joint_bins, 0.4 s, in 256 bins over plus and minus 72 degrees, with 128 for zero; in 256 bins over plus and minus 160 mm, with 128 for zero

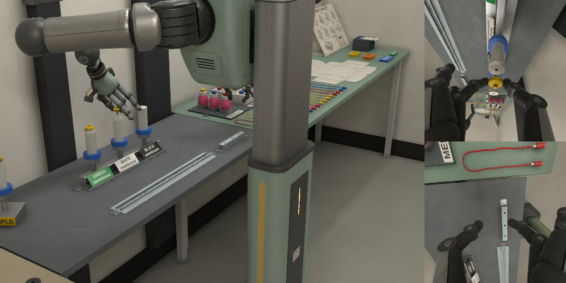R joints 90 94 -111 120 -72 -10 -66, 312 -476 155, -2 0 -100, -100 0 2, 45, tips 0 -32 145, 23 102 129, 0 31 147, -23 102 129. L joints 84 33 -96 104 -58 4 -21, 498 9 218, -2 -45 -89, 100 -1 -1, 23, tips 0 22 145, 23 -78 145, 0 -19 146, -23 -78 145. Torso joints 795. Base. Camera -738 1305 806, 51 -77 -38, -84 -55 -1

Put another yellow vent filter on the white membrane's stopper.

128 128 128 128 128 128 128 90 128 128 128 128 128 128 128 128 128 128 128 128 127 128 128 127 128 128 128 17 128 128 128 128 128 128 128 128 128 128 128 128 128 128 128 128
